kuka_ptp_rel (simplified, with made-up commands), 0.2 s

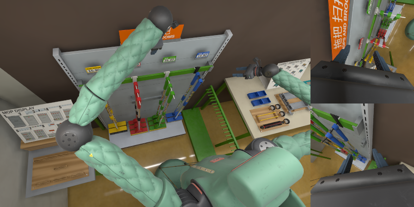R joints 74 109 -73 127 103 -43 -11, 563 -587 471, 65 31 -70, 43 -90 0, 60. L joints 114 30 -78 95 96 -98 -39, 777 36 793, 37 -10 -92, -89 24 -39, 70. Torso joints 859. Base. Camera 295 339 1355, 32 -27 -91, -48 -87 9

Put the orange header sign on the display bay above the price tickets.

R: PTP_REL {A1 -0.01, A2 -0.02, A3 -0.05, A4 -0.06, A5 0.04, A6 0.03, A7 -0.08}
L: PTP_REL {A1 -0.13, A2 3.72, A3 1.33, A4 5.88, A5 1.27, A6 -0.89, A7 2.37}
